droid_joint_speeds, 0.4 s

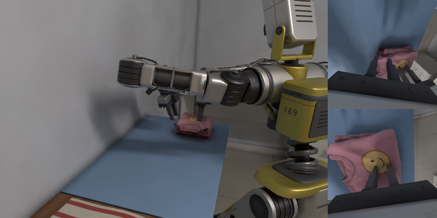R joints 87 -2 -94 79 -94 83 30, 416 99 66, 4 5 -100, 78 -62 0, 25. L joints 113 69 -119 115 -73 65 -105, 397 246 101, 5 -32 -95, 58 -76 29, 24. Torso joints 337. Base. Camera -566 685 492, 88 -35 -32, -37 -93 2

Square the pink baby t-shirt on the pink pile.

[0.00, 0.02, 0.00, -0.01, 0.00, 0.00, -0.03, 0.77, -0.06, -0.29, 0.03, -0.38, 0.18, 0.19, 0.04, 0.80, 0.000, 0.000, 0.000, 0.000]
